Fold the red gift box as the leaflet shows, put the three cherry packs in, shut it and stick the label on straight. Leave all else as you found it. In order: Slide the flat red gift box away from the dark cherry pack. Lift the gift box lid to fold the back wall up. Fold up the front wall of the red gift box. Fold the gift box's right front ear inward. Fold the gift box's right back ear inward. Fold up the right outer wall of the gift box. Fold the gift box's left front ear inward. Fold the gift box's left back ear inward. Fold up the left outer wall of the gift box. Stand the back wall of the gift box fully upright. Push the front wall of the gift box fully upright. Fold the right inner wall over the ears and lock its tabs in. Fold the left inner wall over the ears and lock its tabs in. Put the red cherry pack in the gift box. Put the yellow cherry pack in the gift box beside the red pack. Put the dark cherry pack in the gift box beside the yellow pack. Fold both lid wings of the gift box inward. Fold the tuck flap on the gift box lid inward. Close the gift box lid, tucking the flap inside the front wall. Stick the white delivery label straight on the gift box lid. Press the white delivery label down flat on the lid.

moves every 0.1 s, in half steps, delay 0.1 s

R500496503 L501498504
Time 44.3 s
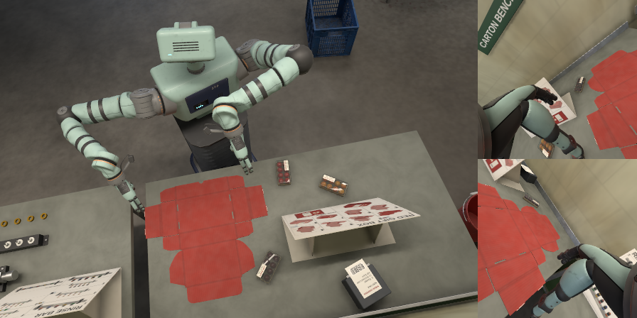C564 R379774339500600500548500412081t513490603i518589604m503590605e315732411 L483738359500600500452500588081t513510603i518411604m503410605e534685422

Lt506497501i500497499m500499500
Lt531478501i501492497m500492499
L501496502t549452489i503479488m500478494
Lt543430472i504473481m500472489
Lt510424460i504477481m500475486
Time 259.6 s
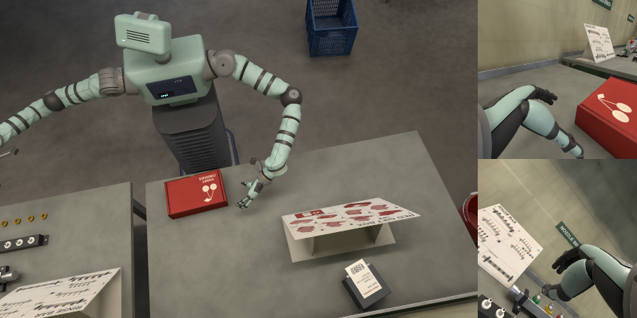C564 R240748346506571429505429430032t513517604i518561605m504561605e276751450 L478798349430571512517500599081t513510603i518411604m503410605e533754436

R421490562508508501500
R457492536506506501500
R488494510
hold
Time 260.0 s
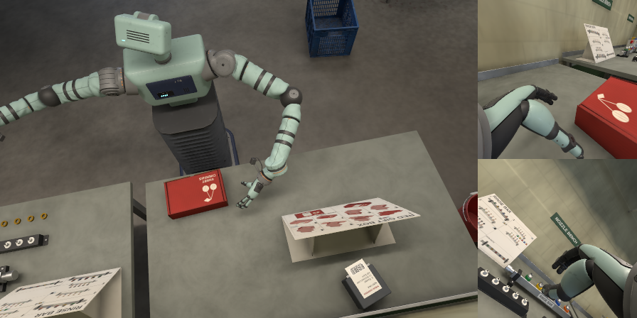C564 R226748357503574433502433426032t513517604i518561605m504561605e275747450 L478798349430571512517500599081t513510603i518411604m503410605e533754436

R503494500
hold
hold
hold
R504494502
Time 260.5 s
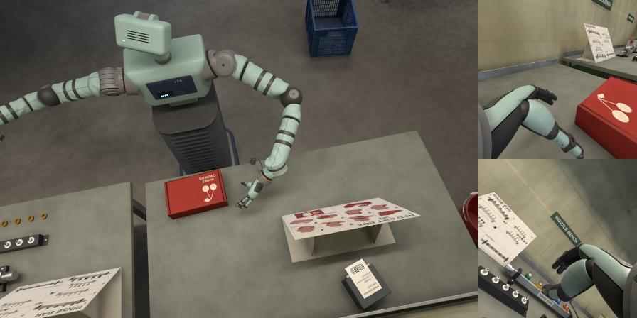C564 R227748356503574433501433426032t513517604i518561605m504561605e275747450 L478798349430571512517500599081t513510603i518411604m503410605e533754436

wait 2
R503496503
hold
B500501503
B501502511
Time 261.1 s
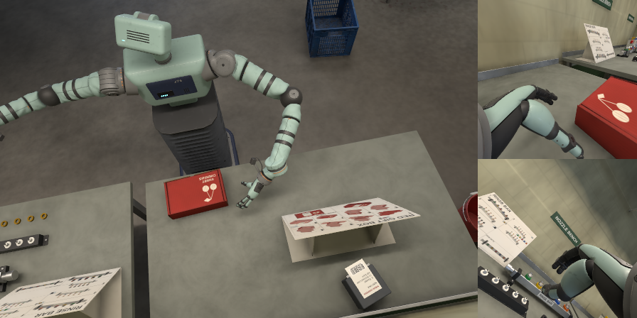C564 R227748356503574433502433426032t513517604i518561605m504561605e275747450 L479798350430571512516500599081t513510603i518411604m503410605e534754436

B502505523
B503508535
B503511546
B504513556
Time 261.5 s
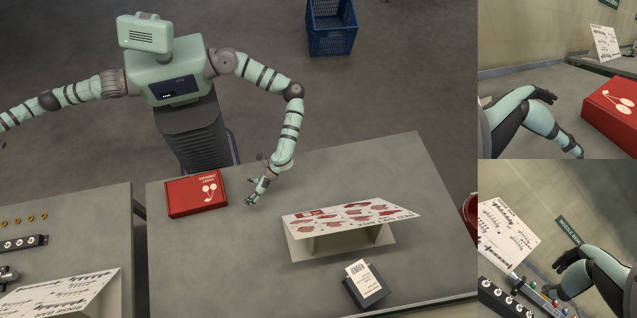C564 R243748338510574434509433426032t513517604i518561605m504561605e282747437 L494798357430571505506500600081t513510603i518411604m503410605e540754449

B504515564
B505516570
B505517574
B505517576
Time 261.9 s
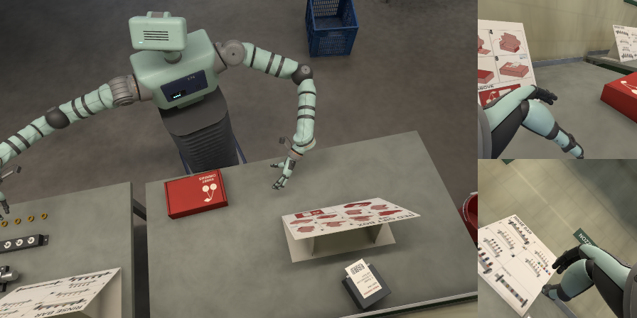C564 R283747306523574437524433430032t513517604i518561605m504561605e300747411 L524798377430571490485500599081t513510603i518411604m503410605e550754477

B505517575
B505517573
B505516568
B504515562
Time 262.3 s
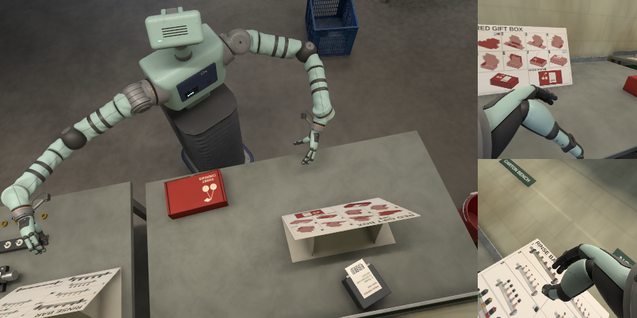C564 R326747284535575443538433436032t513517604i518561605m504561605e325747388 L548798402434571476466500594081t513510603i518411604m503410605e554754508

B503513554
B503510545
L497496503 B503507533
B502505521
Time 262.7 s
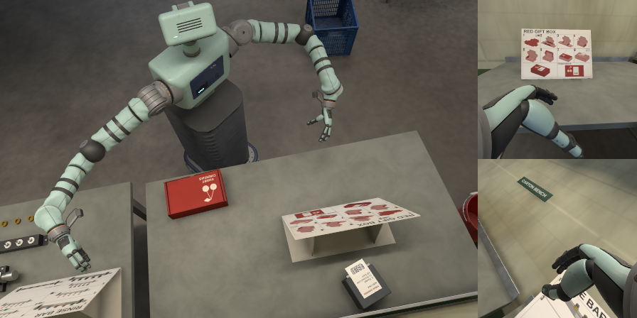C564 R362747274543574449547433443032t513517604i518561605m504561605e342747377 L563798425438571466452500588081t513510603i518411604m503410605e553754528

B501502510
B502499507
B505498515
B510497528
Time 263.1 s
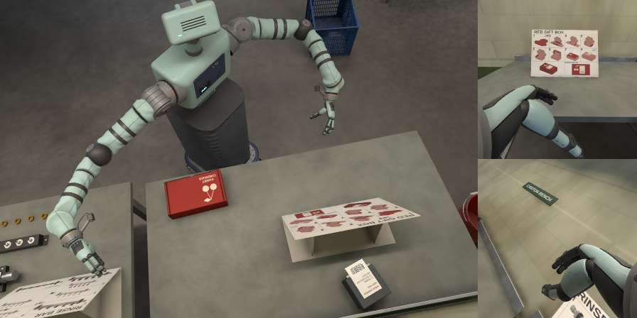C564 R373747271546574451550433445032t513517604i518561605m504561605e347747373 L566798431440571463448500585081t513510603i518411604m503410605e552754532

B514495540
B518494550
B521493558
B524493565
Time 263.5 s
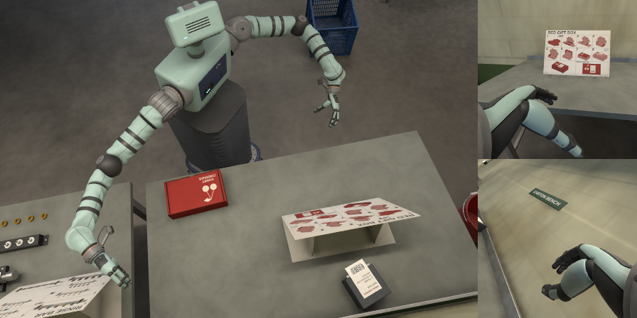C564 R409748258552574459558433453032t513517604i518561605m504561605e368747355 L577799444446571455436500577081t513510603i518411604m503410605e547754543

B525493572
B526492575
B527492576
B527492574
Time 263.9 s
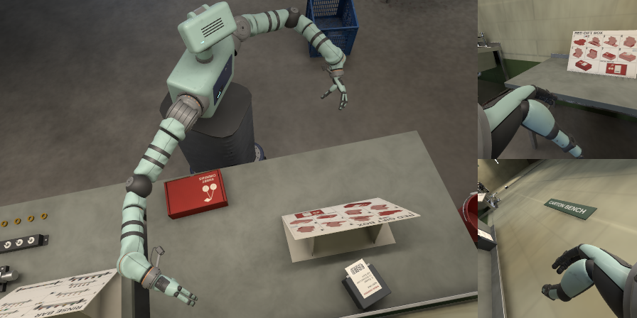C564 R466747249560574472567433467032t513517604i518561605m504561605e405747335 L588798469458571444420500560081t513510603i518411604m503410605e536754558

B526493571
B524493567
B521493560
B518494551
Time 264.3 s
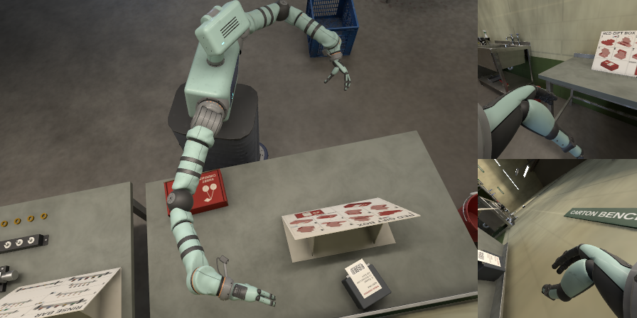C564 R514748251565575483572433480032t513517604i518561605m504561605e441747324 L593799490469571437410500544081t513510603i518411604m503410605e524754569

B514496540
B510497529
B506498518
hold
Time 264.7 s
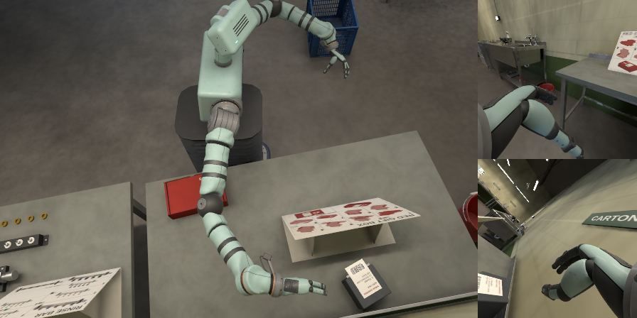C564 R543747258566575491574433488032t513517604i518561605m504561605e459747321 L594799504476571434406500534081t513510603i518411604m503410605e518754574

hold
hold
hold
hold
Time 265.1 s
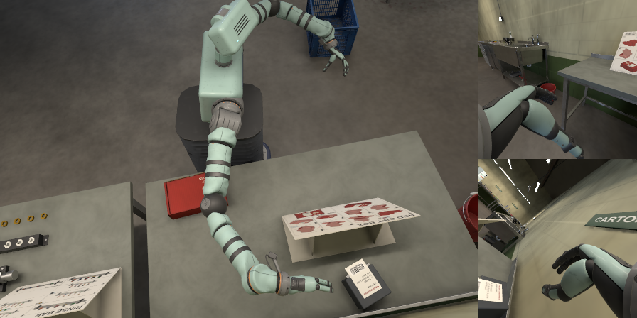C564 R543747258566574491574433489032t513517604i518561605m504561605e459747321 L594798504476571434406500534081t513510603i518411604m503410605e518754574

hold
R500504503 L498506501e499518498
R498518501e497506500 L497520503e497546497
R498534501e494512499 L497538503e497566500
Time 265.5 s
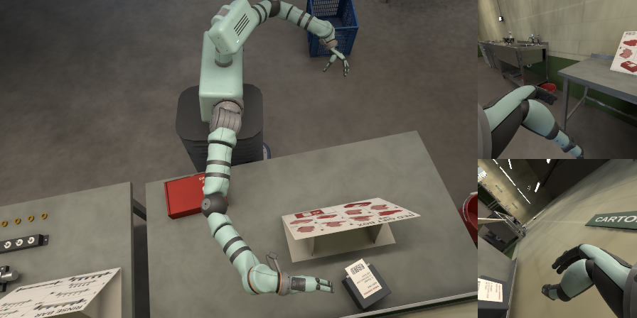C564 R543750258566575491574433489032t513517604i518561605m504561605e459747321 L594801504476571434406500534081t513510603i518411604m503410605e518759573

R500544503500500503500e497524500 L500550503500500503500e500574500
R503548503e500532500 L500554500e500574500
R500542503e501532502 L500544500e500564503
R497536503e500530503 L497534503e501554507
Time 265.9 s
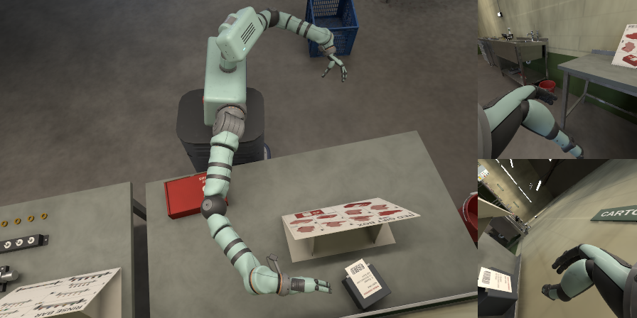C564 R544761258565576491575435489032t513517604i518561605m504561605e458754322 L594813504475570434406498534081t513510603i518411604m503410605e518774573

R494532502e501530502 L495532504e502552509
R494530502500500497500e501530502 L497530503499500498500e502552509
R496522501e503524503 L498522501e503546510
R496508501e501510502 L498506501500500497500e504530507
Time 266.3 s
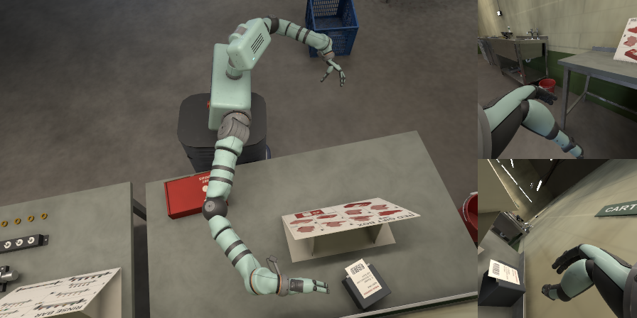C564 R543768258566575491574434488032t513517604i518561605m504561605e458760322 L594820504476571434406499534081t513510603i518411604m503410605e518785576

R495496504499500498500e498498501 L498494501e501512502
R494492502
hold
hold
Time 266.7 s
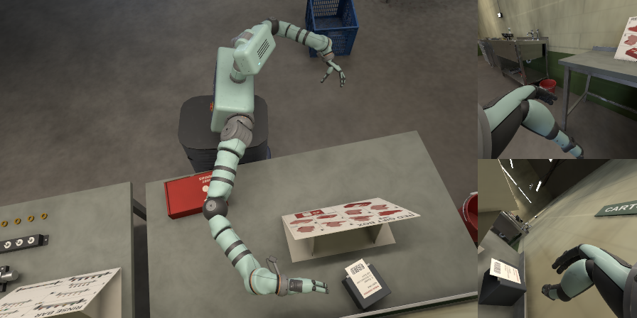C564 R543768258566574491573433489032t513517604i518561605m504561605e457759322 L594819504477571434406500533081t513510603i518411604m503410605e518786576

R510516510500496497500t500499500i500502500m500502500
R521534519499490493500t500498500
R526546525500486490500m500502500
R527554527500484487500
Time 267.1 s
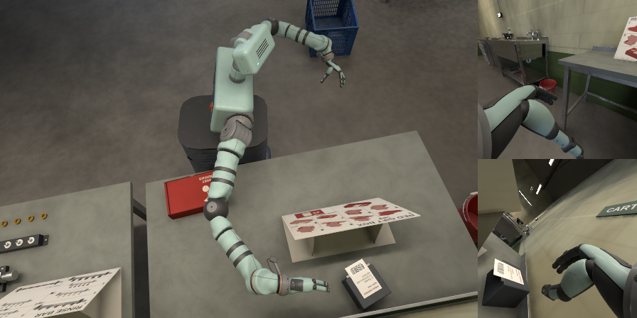C564 R546774260569572494572431492034t513516604i518563605m504563605e460766322 L594820504476571434406500534081t513510603i518411604m503410605e518786576

R531558529500482487500
R531558529500482487500
R533556530500482487500
R533556530500482487500
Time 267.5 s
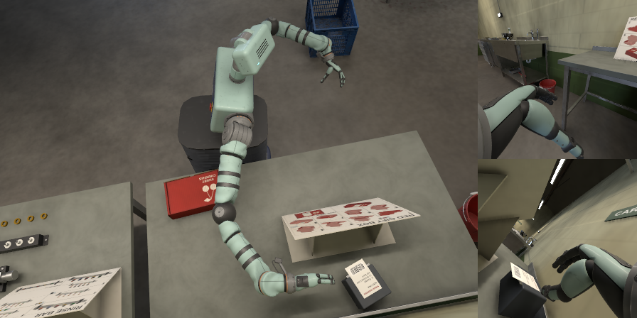C564 R555789267577564505564423502035t513515604i518563605m504563605e467777323 L594820504476571434406500534081t513510603i518411604m503410605e518786576

R537554529500484487500
R542550525501488489500
R552538522501494492500
R559526519499498493500
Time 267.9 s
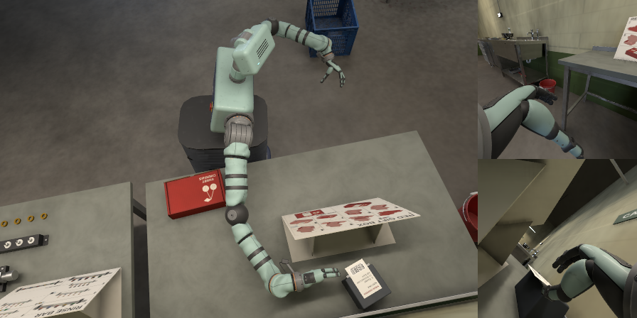C564 R563799272581557512557418507035t513515604i518563605m504563605e480785324 L594820504476571434406500534081t513510603i518411604m503410605e518786576

R555512514499500496500
R547502510
R535498508500502500500
R521496503
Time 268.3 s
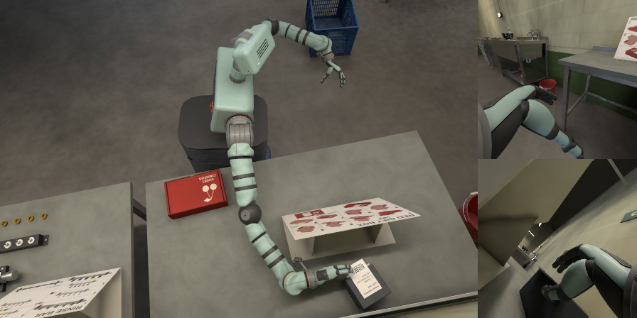C564 R575802275583555512554416508035t513515604i518563605m504563605e490787325 L594820504476571434406500534081t513510603i518411604m503410605e518786576

R508494504
hold
hold
hold
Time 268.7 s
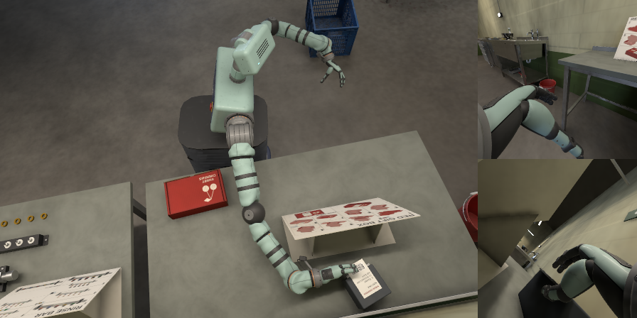C564 R578802275583555512554416507035t513515604i518563605m504563605e491786326 L594820504476571434406500534081t513510603i518411604m503410605e518786576

R502498499t500503500i500498500m500497500
R506500498t500505500i500495500m500495500
hold
Rt500504500i500495500m500495500
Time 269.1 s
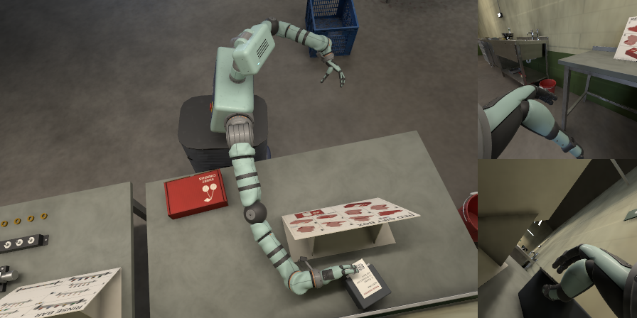C564 R579802274583555512554416507028t513519604i518559605m504559605e493786326 L594820504476571434406500534081t513510603i518411604m503410605e518786576

Rt500504500i500495500m500495500
Ri500495500m500495500
Rt500504500i500495500m500495500
Rt500504500i500495500m500495500
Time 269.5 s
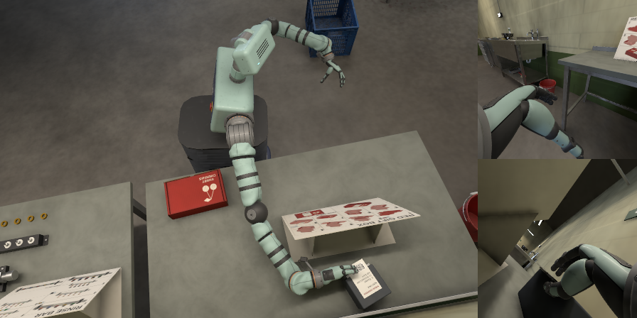C564 R579802274583555512554416507018t513523604i518554605m504553605e493786326 L594820504476571434406500534081t513510603i518411604m503410605e518786576

Rt500504500i500495500m500495500
Rt500504500i500495500m500495500
Rt500504500i500495500m500495500
Rt500504500i500495500m500495500
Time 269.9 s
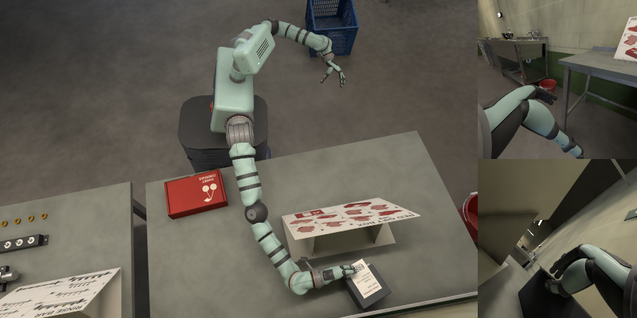C564 R579802274583555512554416507009t513527604i518548605m504548605e493786326 L594820504476571434406500534081t513510603i518411604m503410605e518786576

Rt500504500i500494500m500495500
Rt500504500m500500499
Rt500502500i500497499m500498499
Rt501509497i499493497m500495498
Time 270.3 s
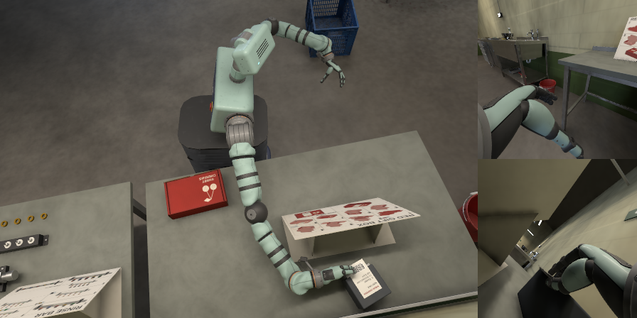C564 R578802274583555512554416507002t513531605i518545606m504546606e493786326 L594820504476571434406500534081t513510603i518411604m503410605e518786576

Rt501514494i499489494m500493497
Rt502516493i499488494m500492496
hold
R497498500504500499500m501492496
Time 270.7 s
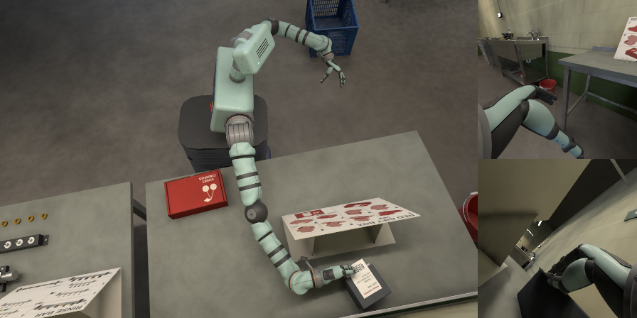C564 R579802275583554512554416507000t513534603i520542605m503545605e493786326 L594820504476571434406500534081t513510603i518411604m503410605e518786576

R497494500507500496500t502513495i496490495
R497488500512500495500
R496484498515500493500
R496478498515502493500
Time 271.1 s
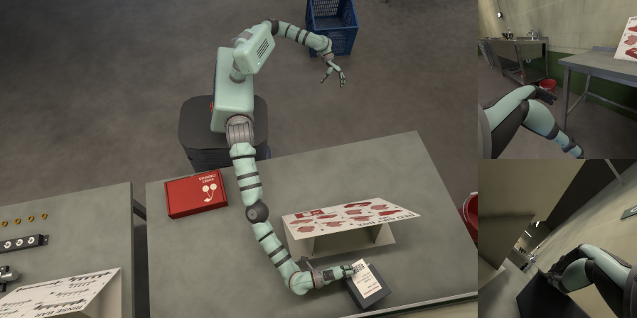C564 R579800274585551516551414502000t513534603i517542605m504544605e495786326 L594820504476571434406500534081t513510603i518411604m503410605e518786576

R496472498516502494500
R495466497519502495500
R493462495519504495500
R495458497515504496500
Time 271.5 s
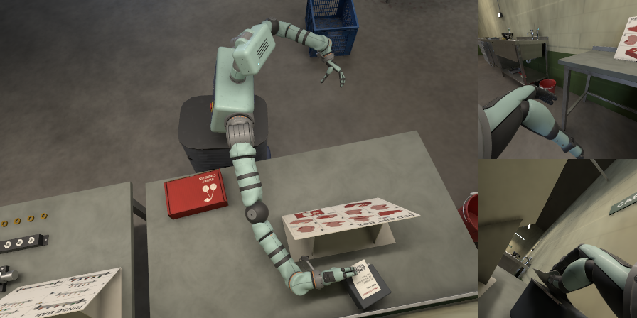C564 R579795273587545520548413489000t512534603i517542605m504543604e492786325 L594820504476571434406500534081t513510603i518411604m503410605e518786576

R495454497512502495500t503513494m500496497
R491450495509502495500
R486448493
R481444492496500498500
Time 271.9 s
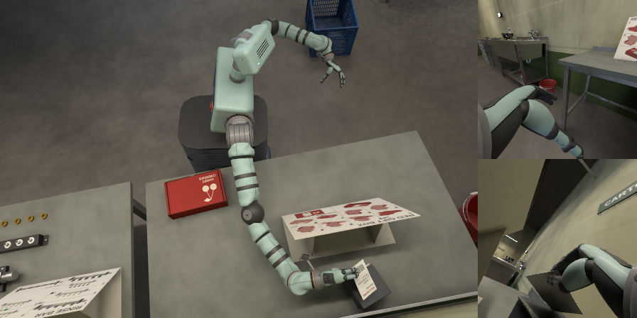C564 R577784272588541522545413481000t513534603i517542605m503543604e488783324 L594820504476571434406500534081t513510603i518411604m503410605e518786576

R475436492491500502500e482476491
R461426490487502503500
R447418489484504503500
R437416490484504503500
